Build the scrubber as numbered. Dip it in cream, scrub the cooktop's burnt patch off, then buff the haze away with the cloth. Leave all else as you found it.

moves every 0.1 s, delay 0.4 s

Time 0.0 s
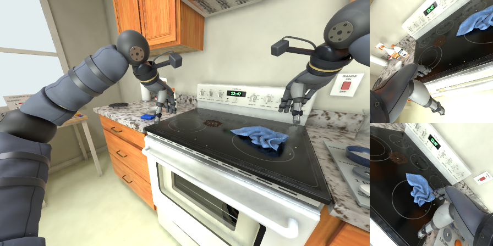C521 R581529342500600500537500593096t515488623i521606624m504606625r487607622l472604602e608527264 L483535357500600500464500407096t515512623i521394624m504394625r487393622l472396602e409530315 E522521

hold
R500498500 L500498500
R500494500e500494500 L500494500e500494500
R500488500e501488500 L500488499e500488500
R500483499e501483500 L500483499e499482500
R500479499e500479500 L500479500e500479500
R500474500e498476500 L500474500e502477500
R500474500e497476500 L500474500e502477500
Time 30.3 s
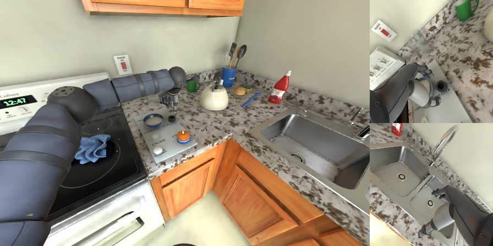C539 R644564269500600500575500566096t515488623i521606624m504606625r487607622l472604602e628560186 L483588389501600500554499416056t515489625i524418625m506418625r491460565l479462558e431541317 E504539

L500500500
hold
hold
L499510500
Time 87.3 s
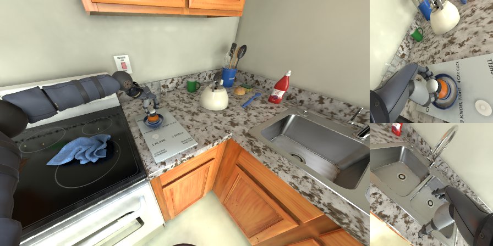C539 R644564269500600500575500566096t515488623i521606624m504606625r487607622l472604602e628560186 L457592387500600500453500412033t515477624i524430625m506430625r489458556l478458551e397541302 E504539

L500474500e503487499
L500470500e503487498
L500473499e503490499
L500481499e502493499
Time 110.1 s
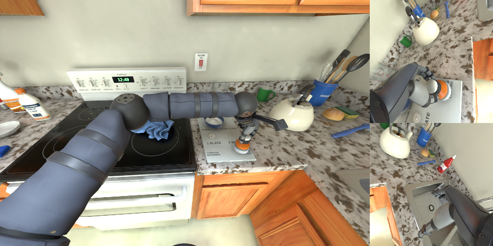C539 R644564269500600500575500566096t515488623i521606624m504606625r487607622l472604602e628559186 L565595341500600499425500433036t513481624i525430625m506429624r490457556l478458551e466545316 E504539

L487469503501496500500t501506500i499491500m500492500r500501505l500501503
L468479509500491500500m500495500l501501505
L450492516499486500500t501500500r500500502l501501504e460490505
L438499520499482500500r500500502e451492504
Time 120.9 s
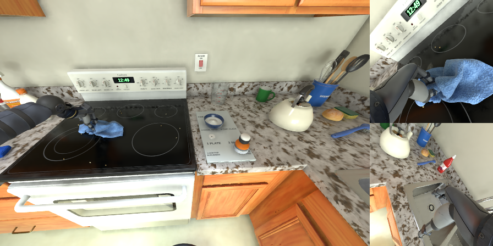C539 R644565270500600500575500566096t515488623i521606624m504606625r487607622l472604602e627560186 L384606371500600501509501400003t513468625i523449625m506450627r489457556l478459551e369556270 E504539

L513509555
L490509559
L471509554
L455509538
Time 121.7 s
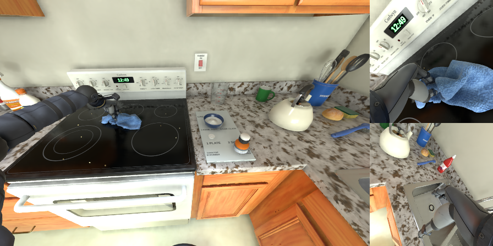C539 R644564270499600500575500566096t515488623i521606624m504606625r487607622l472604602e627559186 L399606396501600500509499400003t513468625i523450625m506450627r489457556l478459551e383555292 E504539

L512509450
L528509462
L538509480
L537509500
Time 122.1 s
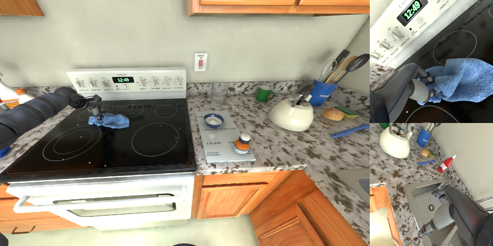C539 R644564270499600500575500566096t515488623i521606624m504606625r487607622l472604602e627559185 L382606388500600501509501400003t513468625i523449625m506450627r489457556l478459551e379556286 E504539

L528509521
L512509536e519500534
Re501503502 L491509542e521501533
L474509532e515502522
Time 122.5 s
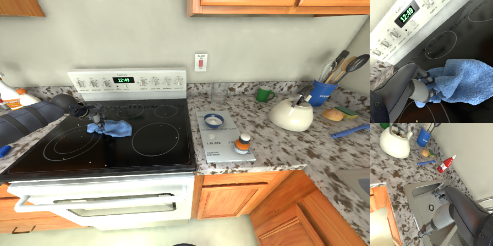C539 R644564270500600500575500566096t515488623i521606624m504606625r487607622l472604602e627559186 L394606375500600501509501400003t513468625i523449625m506450627r489457556l478459551e371556274 E504539

L464509508
L468509486
L482509474
L499509473
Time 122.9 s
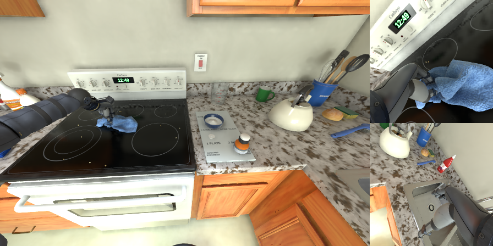C539 R644565270499600500575500566096t515488623i521606624m504606625r487607622l472604602e627560186 L396606389501600500509500400003t513468625i523449625m506450627r489457556l478459551e378556286 E504539

L513509478
L517504485
L510494493
L502479498
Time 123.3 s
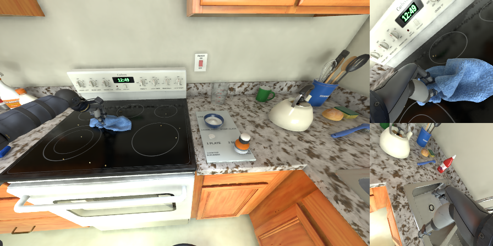C539 R644564270500600500575500566096t515488623i521606624m504606625r487607622l472604602e628560186 L387606384501600501509501400003t513468625i523449625m506450627r489457556l478459551e376556282 E504539

L500461500
L505448500e503484504
L515444499e505481506
L529451498e507484509
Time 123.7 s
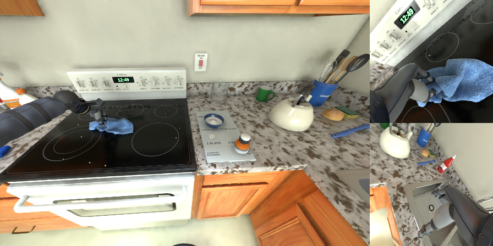C539 R644564269500600500575500566096t515488623i521606624m504606625r487607622l472604602e628560186 L392604378500600500509500400003t513468625i523449625m506450627r489457556l478459551e373556277 E504539

L549467497e510486513
L565481496
L572491496
L575496496
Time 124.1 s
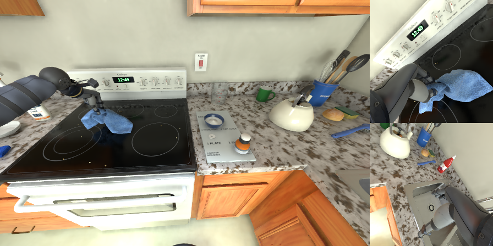C539 R644564269500600500575500566096t515488623i521606624m504606625r487607622l472604602e628560186 L396582378500600500509500400003t513468625i523449625m506450627r489457556l478459551e374550278 E504539

L575499495e527489529
L570499495e529489528
L561499496e529490525
L549500497
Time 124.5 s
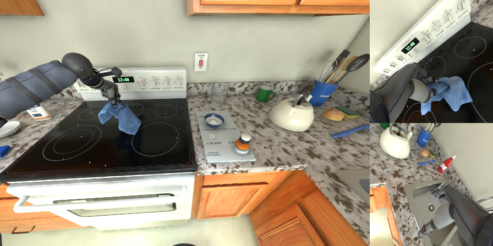C539 R644564269500600500575500566096t515488623i521606624m504606625r487607622l472604602e628560186 L424575377500600500509500400003t513468625i523449625m506450627r489457556l478459551e380545286 E504539

L534499498
L519499498
L508500499
hold
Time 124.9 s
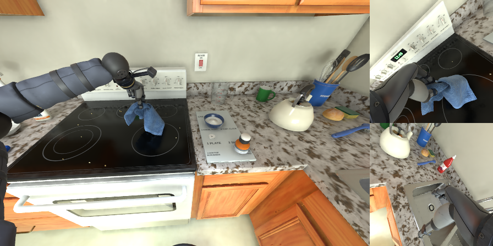C539 R644564269500600500575500566096t515488623i521606624m504606625r487607622l472604602e628560186 L453574375500600500509500400003t513468625i523449625m506450627r489457556l478459551e392540298 E504539

hold
hold
hold
hold
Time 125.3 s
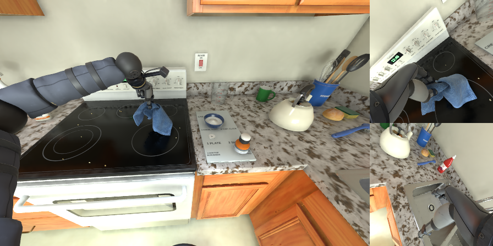C539 R644564269500600500575500566096t515488623i521606624m504606625r487607622l472604602e628560186 L461574374500600500509500400003t513468625i523449625m506450627r489457556l478459551e398539302 E504539

hold
hold
hold
hold
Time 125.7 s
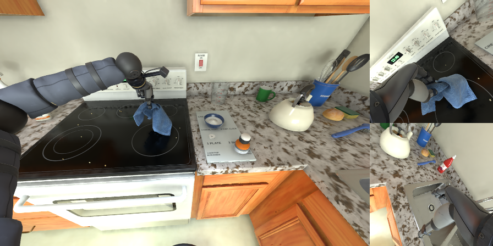C539 R644564269500600500575500566096t515488623i521606624m504606625r487607622l472604602e628560186 L461574374500600500509500400003t513468625i523449625m506450627r489457556l478459551e398539302 E504539

hold
hold
hold
L500510500
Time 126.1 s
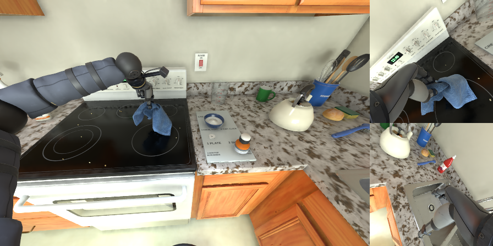C539 R644564269500600500575500566096t515488623i521606624m504606625r487607622l472604602e628560186 L461574374500600500509500400003t513468625i523449625m506450627r489457556l478459551e398539302 E504539

L500521500
L499533500
L499540500e496515500
L500543500e498515501
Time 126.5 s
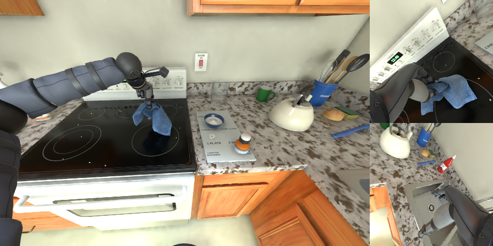C539 R644564269500600500575500566096t515488623i521606624m504606625r487607622l472604602e628560186 L461574375500600500509500400003t513468625i523449625m506450627r489457556l478459551e398539302 E504539

L500541500t506462483e498516501
L500533499t504475490i499505497m499507494r500501502l500500501
L500523499t502502499i502482501m501481500r501502506l501501503
L500512500t501522500i502465501m500470500l500501505
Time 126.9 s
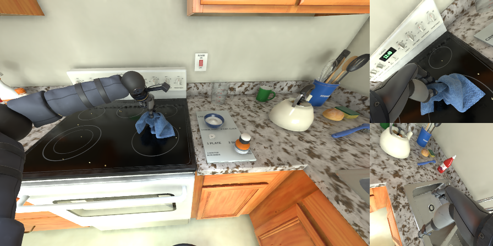C539 R644564269500600500575500566096t515488623i521606624m504606625r487607622l472604602e628560186 L461589374500600500509500400003t513468625i523449625m506450627r489457556l478459551e397545302 E504539

Lt501529500i500471500m500468499l500501504
Lt501528499i499481498r500500502
Lt501511499i499494499r500500502l500500502
Lt500501500m500498500
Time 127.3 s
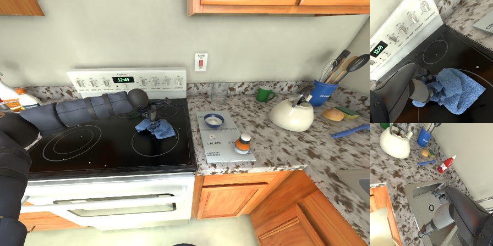C539 R644564269500600500575500566096t515488623i521606624m504606625r487607622l472604602e628560186 L461602374500600500509500400013t514467624i524439626m507439626r490459560l478459553e396551303 E504539

Lt500497501r500500502l501500502
Lt500495501i500502500m500502500r500500503l501501502
Lt500492500i500505499m500504499r499500500l501501500
Lt500491500i500505500m500505500r500500497l500500497
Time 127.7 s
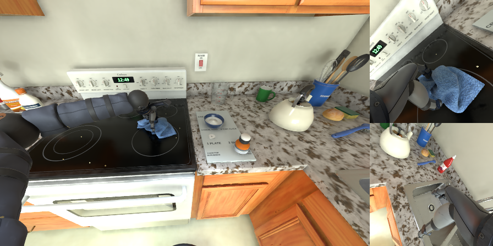C539 R644564269500600500575500566096t515488623i521606624m504606625r487607622l472604602e628560186 L461603374500600500509500400068t515496624i524414625m507413625r490459563l478460557e396551303 E504539

Li500504500m500504500r500500497l501500497
Li500504500m500504500r500500497l501499498
Lr500500497l500499498
L500492500m500503500r500499498
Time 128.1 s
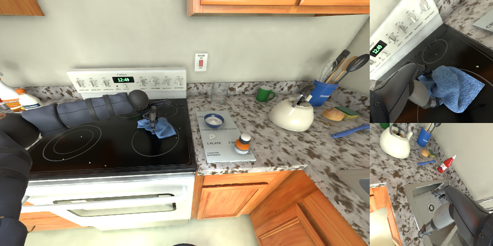C539 R644564269500600500575500566096t515488623i521606624m504606625r487607622l472604602e628560186 L461603374500600500509500400057t515489625i523417625m507416625r490460564l479461558e396551303 E504539

L500483500i500502500r500499500l500501500
L500471499r500500502l500501502
L499463498m500501500
L496459494i500501500r500500502e496480494
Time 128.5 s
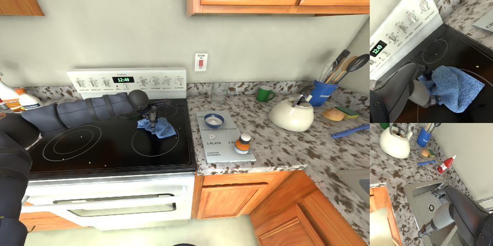C539 R644564269500600500575500566096t515488623i521606624m504606625r487607622l472604602e628560186 L461603374500600500509500400049t515485625i523421625m507421625r490459560l479460555e396551303 E504539

L492459489t500502500i500498500m500498500r500500502l500500502
L487462481t500508500i500491500m500491500
L485470479r500500502
L490485487t500506500r500500502l501500502
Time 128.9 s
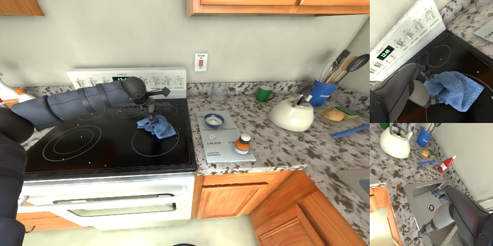C539 R644564269500600500575500566096t515488623i521606624m504606625r487607622l472604602e628560186 L460589374500600500509500400047t515484625i523423625m507422625r490459562l478461556e396547302 E504539

hold
L501500501
L501500501
hold
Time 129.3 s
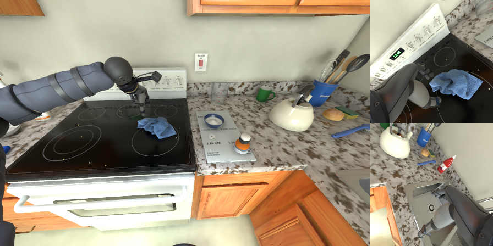C539 R644564269500600500575500566096t515488623i521606624m504606625r487607622l472604602e628560186 L455575367500600500509500400061t515491625i523415625m507414625r490459564l478461558e391541297 E504539

L499500499
hold
hold
hold
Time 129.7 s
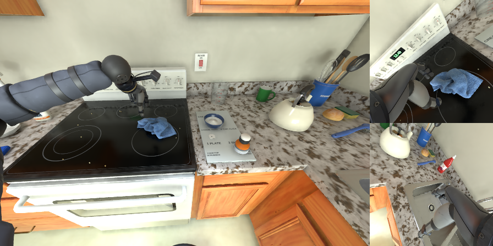C539 R644565269500600500575500566096t515488623i521606624m504606625r487607622l472604602e628560185 L455575366500600500509500400064t515493625i523414625m507414625r490459565l479461560e391540296 E504539

hold
hold
hold
hold
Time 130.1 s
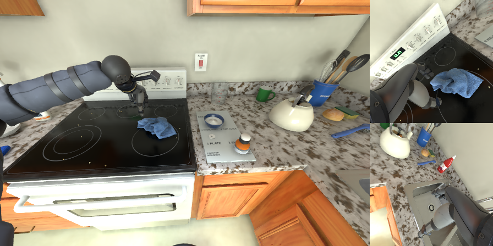C539 R644564269500600500575500566096t515488623i521606624m504606625r487607622l472604602e628560186 L455575366500600500509500400064t515493625i523414625m507414625r490459565l479461560e391540296 E504539

hold
hold
hold
hold
